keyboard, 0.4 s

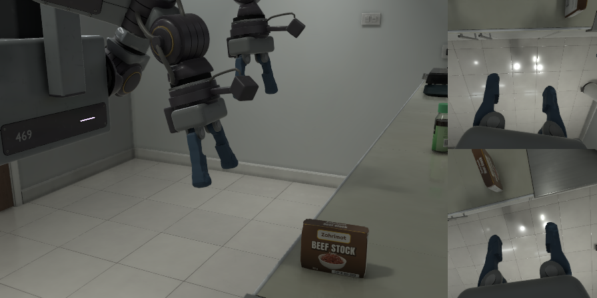R -13 195 614, 26 96 -12, -42 0 -91, 72. L 56 121 843, 10 99 -10, -69 0 -72, 72. Base. Camera 342, 0 26 96, 100 1 0

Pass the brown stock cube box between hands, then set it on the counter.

R> d70 f32 w6 k5 q2 l11 L> d16 s20 k4 e12 l5
